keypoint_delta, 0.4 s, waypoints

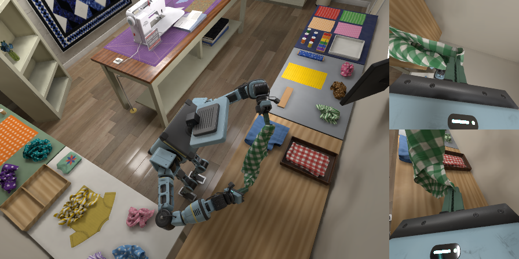R 198 1260 428, 78 43 46, 63 -53 -57, 2. L 317 981 682, 9 37 -93, -1 -93 -37, 2. Base. Camera 1576, -6 82 56, 100 8 0

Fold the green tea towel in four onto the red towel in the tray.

R471463493505525461509515459 L511531516502527511501517510 B500500500
